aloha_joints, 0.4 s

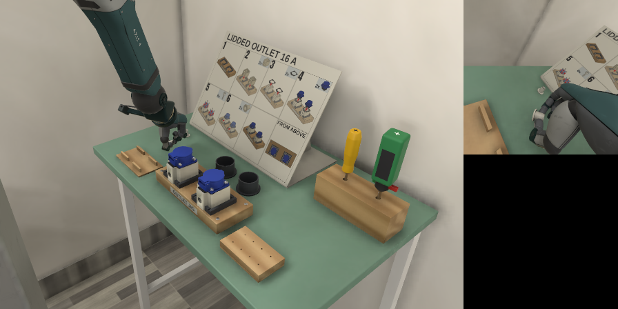R joints 48 82 75 -15 7, 500 -458 19, 7 3 -100, 59 -81 2, 3, tips 17 33 106, 18 58 107, 6 43 70. Torso joints 838. Base. Camera -430 -175 608, 76 -37 -54, -44 -90 1
[0.836, 1.423, 1.315, -0.265, 0.128, 0.03, 0.017, 0.033, 0.106, 0.018, 0.058, 0.107, 0.006, 0.043, 0.070, 0.838, 0.000, 0.000, 0.000]

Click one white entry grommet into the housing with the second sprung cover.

[0.839, 1.462, 1.273, -0.248, 0.173, 0.02, 0.017, 0.032, 0.105, 0.018, 0.057, 0.107, 0.006, 0.043, 0.070, 0.838, 0.000, 0.000, 0.001]
